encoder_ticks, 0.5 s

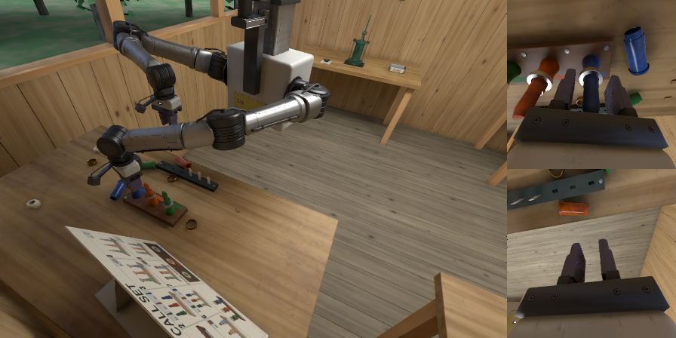R joints 114 47 -105 131 -76 81 -111, 380 -173 193, 1 0 -100, 21 -98 1, 24. L joints 94 -9 -107 48 -75 79 -128, 611 -102 87, -1 -1 -100, -5 -100 1, 46. Torso joints 453. Base. Camera 827 548 692, -61 -43 -67, -62 78 6
3348,2579,848,3537,1178,2975,781,24,3113,1947,825,2599,1198,2946,596,46,453,0,0,2048

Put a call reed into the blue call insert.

3262,2355,821,3521,963,2875,1028,24,3201,2067,852,2775,1221,2985,681,24,453,0,0,2048
